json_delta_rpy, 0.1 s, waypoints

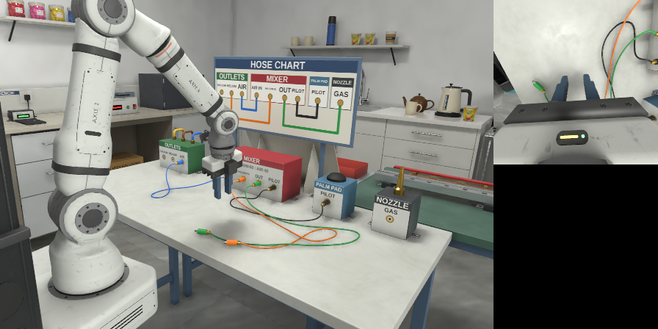R 444 -101 92, 19 11 -98, 95 -29 15, 30. Base. Camera -392 -636 450, 85 46 -27, 49 -87 2

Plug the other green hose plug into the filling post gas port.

{"arm": {"position": {"x": -50.0, "y": -16.8, "z": -2.0}, "rotation": {"roll": 6.1, "pitch": 5.2, "yaw": 19.3}}, "base": {"forward": 0.1, "left": -0.1, "turn_left": 0.0}}
